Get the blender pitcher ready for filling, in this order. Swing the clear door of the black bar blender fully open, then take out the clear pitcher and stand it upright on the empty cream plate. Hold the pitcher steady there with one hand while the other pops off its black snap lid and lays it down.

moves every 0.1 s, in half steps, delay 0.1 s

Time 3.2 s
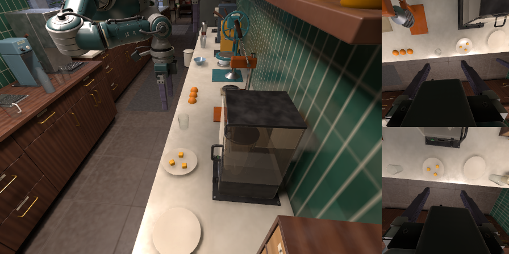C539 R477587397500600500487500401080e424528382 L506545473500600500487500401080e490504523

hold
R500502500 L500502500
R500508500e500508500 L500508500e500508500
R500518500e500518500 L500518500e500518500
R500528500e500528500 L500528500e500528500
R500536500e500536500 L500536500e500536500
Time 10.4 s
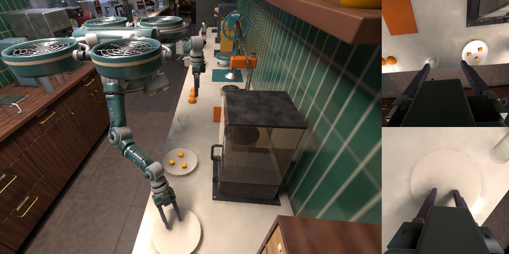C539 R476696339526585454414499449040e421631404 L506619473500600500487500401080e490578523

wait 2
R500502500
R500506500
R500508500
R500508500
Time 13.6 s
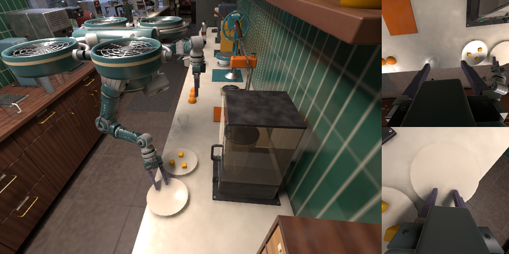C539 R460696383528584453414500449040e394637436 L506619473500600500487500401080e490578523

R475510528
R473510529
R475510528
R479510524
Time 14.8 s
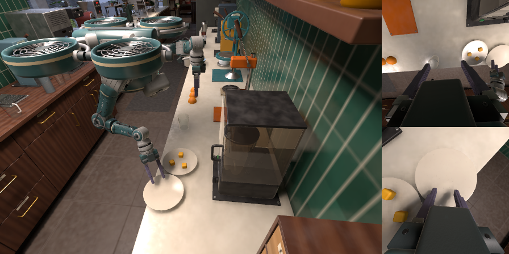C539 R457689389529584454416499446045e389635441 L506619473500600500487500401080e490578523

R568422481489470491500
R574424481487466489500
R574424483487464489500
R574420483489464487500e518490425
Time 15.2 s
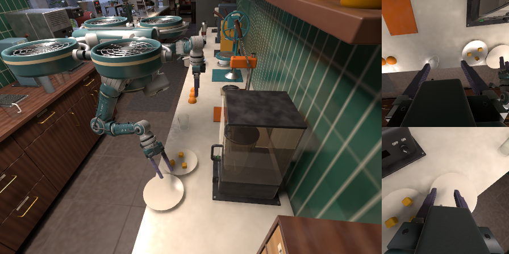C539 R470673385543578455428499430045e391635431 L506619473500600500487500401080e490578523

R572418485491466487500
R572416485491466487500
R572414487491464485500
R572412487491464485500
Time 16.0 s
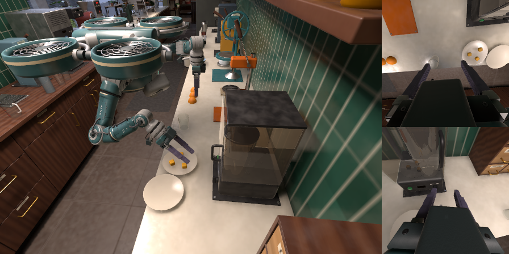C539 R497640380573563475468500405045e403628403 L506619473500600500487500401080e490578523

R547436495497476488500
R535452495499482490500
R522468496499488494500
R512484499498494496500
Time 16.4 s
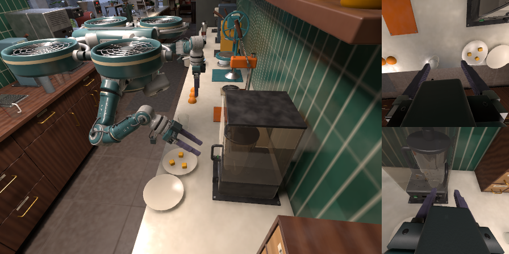C539 R506628379581557485482500402045e409622395 L506619473500600500487500401080e490578523

R504494500
hold
hold
R516512498500500500486
R533522493500500500484
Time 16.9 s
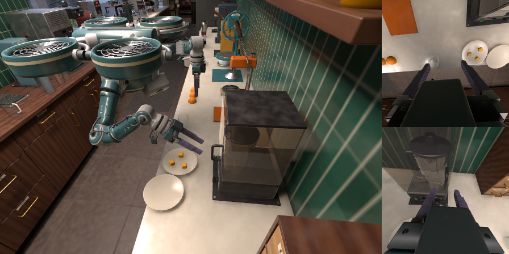C539 R507627379582556486484499401045e410621394 L506619473500600500487500401080e490578523

R547532491
R551534491
R545530492500498500485
R533520493
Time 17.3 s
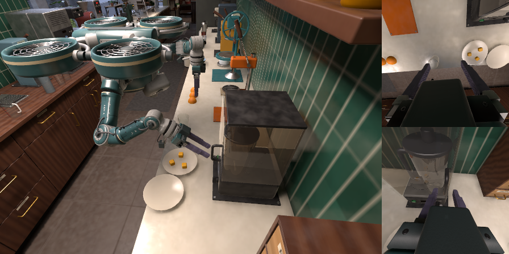C539 R515632378582556486484500401033e415621393 L506619473500600500487500401080e490578523

R519510496
hold
hold
R500500500502500500472
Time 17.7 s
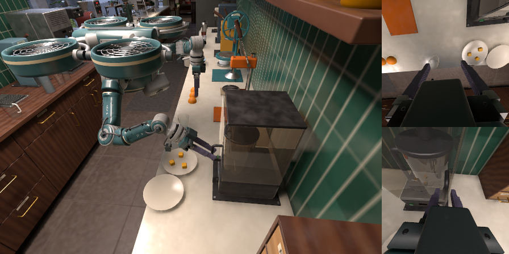C539 R519635377582556487485500401027e419621393 L506619473500600500487500401080e490578523

hold
R500500500
hold
hold
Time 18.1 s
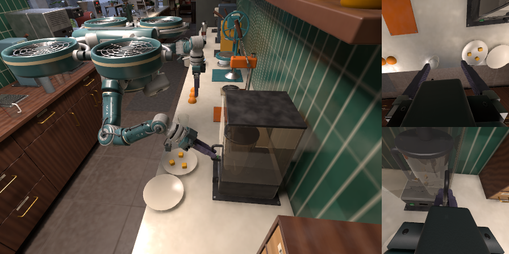C539 R519635377582556488485500401010e419621393 L506619473500600500487500401080e490578523

hold
R483500506500496498500
R467500513500490498500
R443500526500482500500
R430500537500476500500
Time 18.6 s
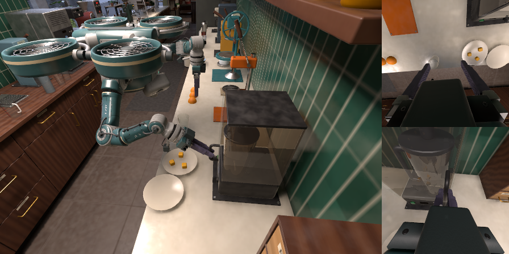C539 R516635378582556489487500401010e415621393 L506619473500600500487500401080e490578523

R423500550500472500500
R424500557500468502500
R434500560500470502500
R446500559498474502500
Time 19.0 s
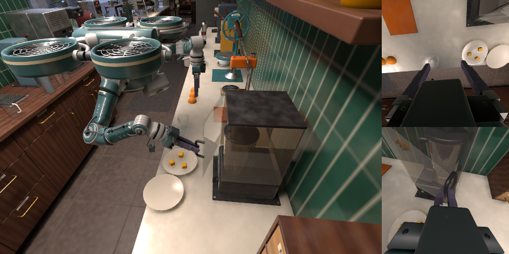C539 R502635386583555503504501400009e401621397 L506619473500600500487500401080e490578523

R456502554498478502500
R467500547498480502500
R476502536500484502500
R485500527498488500516
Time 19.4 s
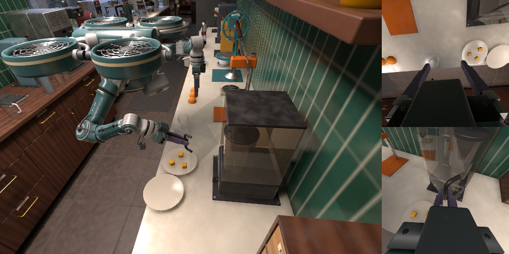C539 R492635396582556515518501402010e393621401 L506619473500600500487500401080e490578523

R492500515
hold
hold
R500502500
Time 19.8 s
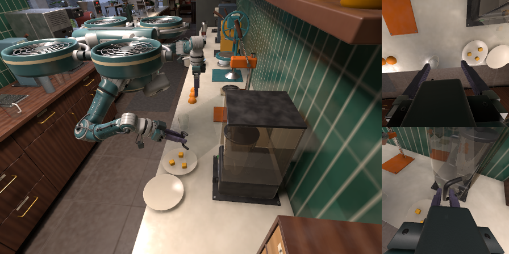C539 R490635399581555519522500403023e391621402 L506619473500600500487500401080e490578523

hold
R498500500
R480500496
R465502488500498502500
R465508466500490502500
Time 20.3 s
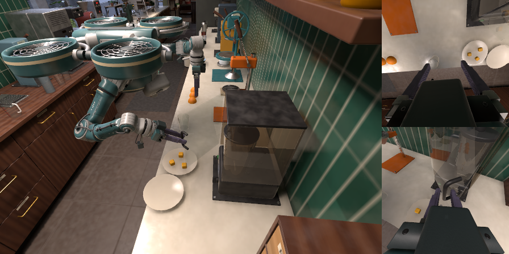C539 R489635399581556519523500403026e391621403 L506619473500600500487500401080e490578523

R480514444500482502500
R505522430500476500500
R530530427500474498500
R549540433502474496500
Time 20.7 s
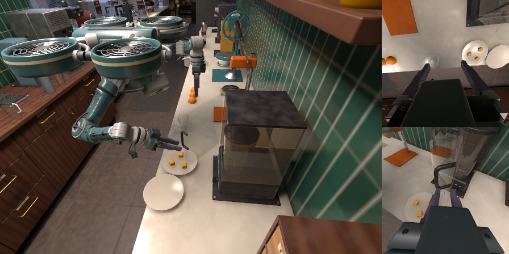C539 R485638390578556527533500406026e391619400 L506619473500600500487500401080e490578523

R556548443503476494500
R564546482503480490500
R568540521505482488500
R545530553505486488500
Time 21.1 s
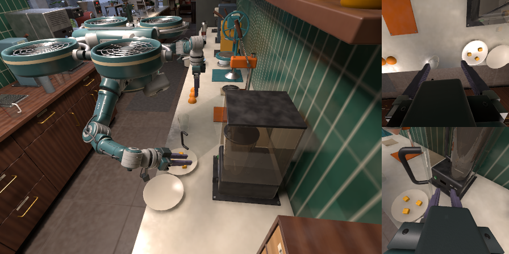C539 R495646380575552542549501413026e408617391 L506619473500600500487500401080e490578523

R509520569505490492500
R468512577503494494500
R444504577502496496500
R434502578502496498500
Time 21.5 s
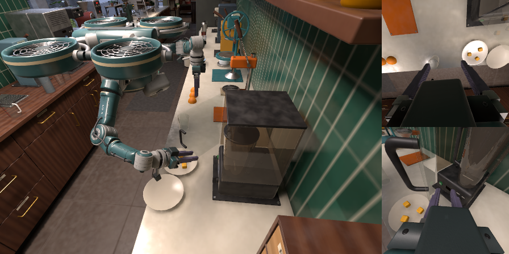C539 R499650392574546549555500417026e409622395 L506619473500600500487500401080e490578523

R441500583502496498500
R453500592
R460500596502496496500
R470500599
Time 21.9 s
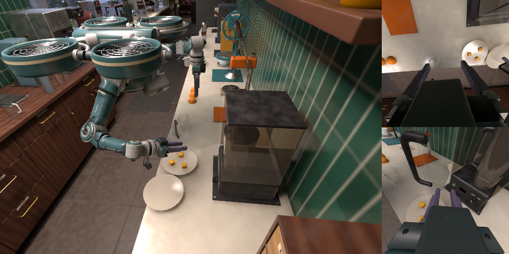C539 R487650408574545550557500417026e394625404 L506619473500600500487500401080e490578523

R480500600502496498500
R492500598502496498500
R501498595
R508498583502498498500
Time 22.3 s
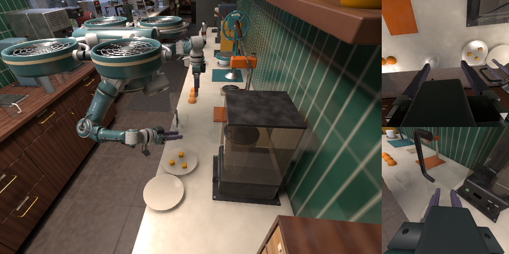C539 R483650427574543552558500419026e386626414 L506619473500600500487500401080e490578523

R511498571502498498500
R514498558502498498500
R513498548502498498500
R511500533
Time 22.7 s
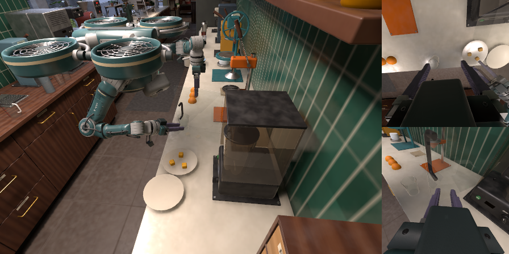C539 R485650442573542554559500419026e386629419 L506619473500600500487500401080e490578523

R510500525
hold
hold
R500500502
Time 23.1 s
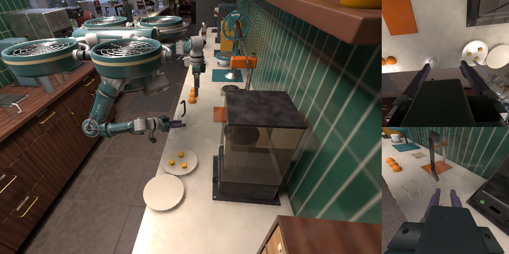C539 R487650447574541554559500419026e388631421 L506619473500600500487500401080e490578523

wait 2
R491500485500500500529
R489498465500502500500
R504492438500512500500
R530484427500522500500
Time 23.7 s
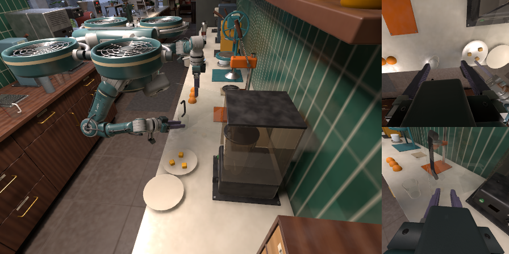C539 R485650444574541554559500419026e386629420 L506619473500600500487500401080e490578523

R554476427500532500500
R569472431500538502500
R575470435500540500500
R575468437500540500500e565536513
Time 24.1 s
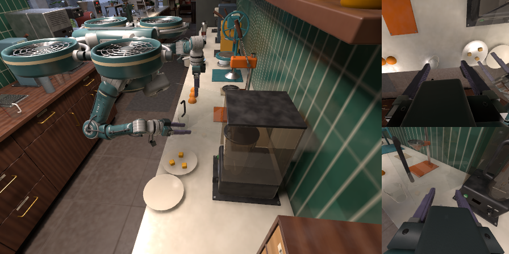C539 R494646430582542539543500410054e391631417 L506619473500600500487500401080e490578523

R566468440500540498500e566536523
R558466446500540496500
R549464451501540494500
R545462454501540492500
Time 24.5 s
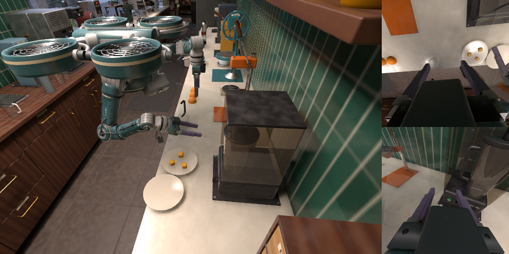C539 R507640419590540517518500402054e404638420 L506619473500600500487500401080e490578523

R539462456499540490500
R534462457499538490500
R530460461497538490500
R528460461497538490500
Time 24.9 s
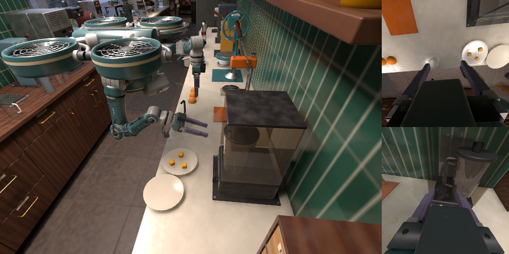C539 R515632410593535492492500400054e415642428 L506619473500600500487500401080e490578523

R524460462497538488500
R522460462497538488500
R518458464495538487500
R518458466493538489500
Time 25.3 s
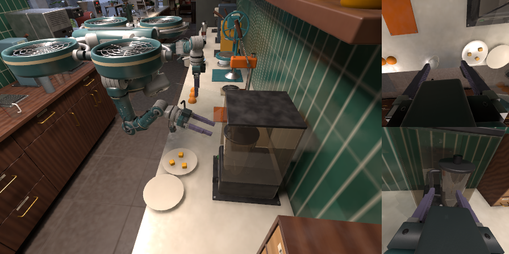C539 R520624402591528469467501406054e426642438 L506619473500600500487500401080e490578523

R515460467493536489500e547486549
R513462469493536489500e541486532
R509466473493532489500e533488515
R506470479493526491500e526490505
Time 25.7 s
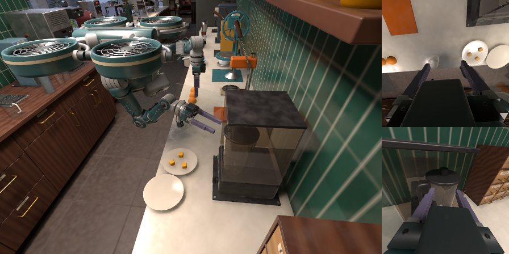C539 R523617396582519446445500416054e435640447 L506619473500600500487500401080e490578523

R504478484495518493500e518494500
R503484488496512496500e514496497
R503492494498508498500e508498497
R500496498e502498498
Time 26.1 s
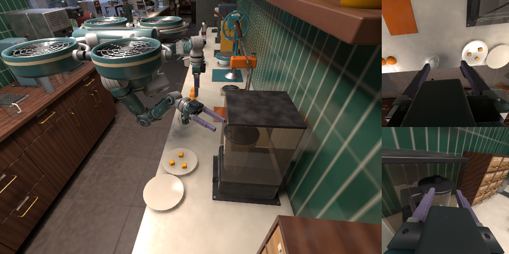C539 R524612393575514435434500425054e439638448 L506619473500600500487500401080e490578523

hold
hold
hold
hold
R521502496500500500497e514498485
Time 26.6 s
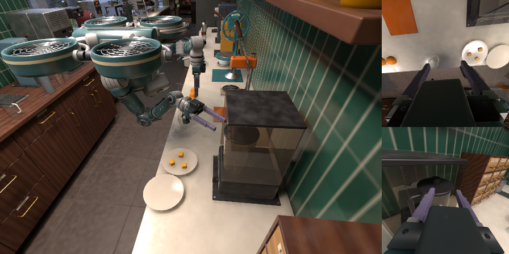C539 R525611392574513434433500426054e440638448 L506619473500600500487500401080e490578523

R543502494500500500494e527492471
R565500491e545484470
R574500487500498500492
R575500477
